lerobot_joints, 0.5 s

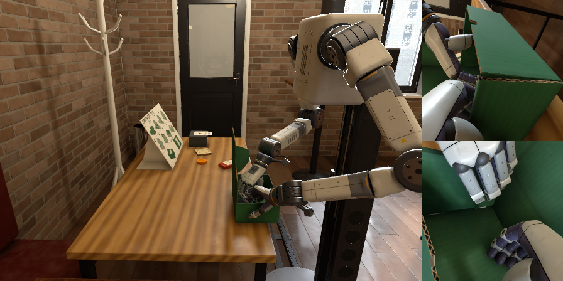R joints -19 14 -41 103 -6 -43 8, 272 -6 817, -1 0 -100, 79 61 -1, 41, tips 15 19 124, 21 75 124, 4 74 124, -13 77 122, -27 80 109. L joints -27 33 -28 104 74 -16 -119, 296 126 841, 65 -8 -76, 0 99 -11, 29, tips 16 -26 124, 21 -72 125, 4 -68 125, -12 -67 121, -28 -67 109. Torso joints 908. Base. Camera 418 993 1413, 2 -94 -33, -100 -2 0
{"right_j1.pos": -19.0, "right_j2.pos": 14.3, "right_j3.pos": -40.9, "right_j4.pos": 103.1, "right_j5.pos": -6.4, "right_j6.pos": -43.4, "right_j7.pos": 8.0, "right_grip.pos": 43, "right_thumb_x.pos": 15.3, "right_thumb_y.pos": 18.6, "right_thumb_z.pos": 123.8, "right_index_x.pos": 21.0, "right_index_y.pos": 75.3, "right_index_z.pos": 124.4, "right_middle_x.pos": 3.7, "right_middle_y.pos": 74.0, "right_middle_z.pos": 124.2, "right_ring_x.pos": -13.0, "right_ring_y.pos": 77.5, "right_ring_z.pos": 121.5, "right_little_x.pos": -27.0, "right_little_y.pos": 79.7, "right_little_z.pos": 109.1, "left_j1.pos": -27.5, "left_j2.pos": 33.5, "left_j3.pos": -28.5, "left_j4.pos": 104.2, "left_j5.pos": 74.2, "left_j6.pos": -16.2, "left_j7.pos": -119.0, "left_grip.pos": 30, "left_thumb_x.pos": 15.9, "left_thumb_y.pos": -26.5, "left_thumb_z.pos": 123.7, "left_index_x.pos": 21.0, "left_index_y.pos": -71.7, "left_index_z.pos": 125.3, "left_middle_x.pos": 4.3, "left_middle_y.pos": -68.3, "left_middle_z.pos": 124.8, "left_ring_x.pos": -12.2, "left_ring_y.pos": -66.5, "left_ring_z.pos": 121.4, "left_little_x.pos": -27.6, "left_little_y.pos": -66.8, "left_little_z.pos": 109.4, "t1.pos": 908.5, "forward.pos": 0.0, "left.pos": 0.0, "turn_left.pos": 0.0}

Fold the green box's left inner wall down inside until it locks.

{"right_j1.pos": -18.6, "right_j2.pos": 13.9, "right_j3.pos": -40.9, "right_j4.pos": 100.9, "right_j5.pos": -6.6, "right_j6.pos": -44.3, "right_j7.pos": 7.8, "right_grip.pos": 46, "right_thumb_x.pos": 15.2, "right_thumb_y.pos": 17.7, "right_thumb_z.pos": 124.0, "right_index_x.pos": 21.0, "right_index_y.pos": 76.7, "right_index_z.pos": 125.5, "right_middle_x.pos": 3.8, "right_middle_y.pos": 75.9, "right_middle_z.pos": 124.9, "right_ring_x.pos": -12.9, "right_ring_y.pos": 76.8, "right_ring_z.pos": 121.5, "right_little_x.pos": -27.1, "right_little_y.pos": 79.4, "right_little_z.pos": 109.0, "left_j1.pos": -24.1, "left_j2.pos": 30.6, "left_j3.pos": -25.4, "left_j4.pos": 103.2, "left_j5.pos": 62.9, "left_j6.pos": -31.3, "left_j7.pos": -100.7, "left_grip.pos": 14, "left_thumb_x.pos": 16.0, "left_thumb_y.pos": -41.5, "left_thumb_z.pos": 119.8, "left_index_x.pos": 21.0, "left_index_y.pos": -63.6, "left_index_z.pos": 123.2, "left_middle_x.pos": 4.3, "left_middle_y.pos": -64.8, "left_middle_z.pos": 123.9, "left_ring_x.pos": -12.2, "left_ring_y.pos": -65.7, "left_ring_z.pos": 121.4, "left_little_x.pos": -27.5, "left_little_y.pos": -68.0, "left_little_z.pos": 109.4, "t1.pos": 907.2, "forward.pos": 0.0, "left.pos": 0.1, "turn_left.pos": 0.0}
